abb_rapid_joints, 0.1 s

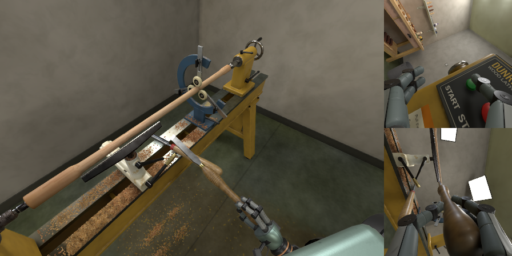R joints -49 21 101 -7 58 23, 294 -240 1072, 86 43 27, -22 -17 96, 12, tips 0 -15 143, 12 14 145, -12 16 146. L joints -55 35 88 -70 -97 -58, 53 668 1053, 13 96 26, 39 -29 87, 90, tips 0 54 146, 12 -53 146, -12 -52 147. Torso joints 896. Base. Head -17 46. Camera 127 -23 1659, 67 -21 -72, -29 -96 0
T_ROB_R: MoveAbsJ [-49.0,21.1,101.1,-7.1,57.9,22.9], vmax, fine, tool0;
T_ROB_R: g_MoveTo 12.5;
T_ROB_R: Set_thumb [0.0,-14.7,142.8];
T_ROB_R: Set_index [11.5,14.0,145.4];
T_ROB_R: Set_middle [-11.5,15.7,145.9];
T_ROB_L: MoveAbsJ [-55.0,34.6,87.7,-70.3,-97.1,-58.0], vmax, fine, tool0;
T_ROB_L: g_MoveTo 89.5;
T_ROB_L: Set_thumb [0.0,53.8,145.6];
T_ROB_L: Set_index [11.5,-53.3,146.4];
T_ROB_L: Set_middle [-11.5,-52.3,146.9];
Set_torso [896.0];
Set_base [0.0,0.0,0.0];
Set_head [-17.1,45.9];

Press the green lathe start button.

T_ROB_R: MoveAbsJ [-49.1,18.7,103.8,-13.2,58.8,26.8], vmax, fine, tool0;
T_ROB_R: g_MoveTo 0.3;
T_ROB_R: Set_thumb [0.0,1.3,136.9];
T_ROB_R: Set_index [11.5,-4.9,135.6];
T_ROB_R: Set_middle [-11.5,-6.0,134.2];
T_ROB_L: MoveAbsJ [-55.0,34.6,87.6,-70.3,-97.1,-57.9], vmax, fine, tool0;
T_ROB_L: g_MoveTo 89.8;
T_ROB_L: Set_thumb [0.0,54.3,145.6];
T_ROB_L: Set_index [11.5,-52.5,146.5];
T_ROB_L: Set_middle [-11.5,-52.2,147.1];
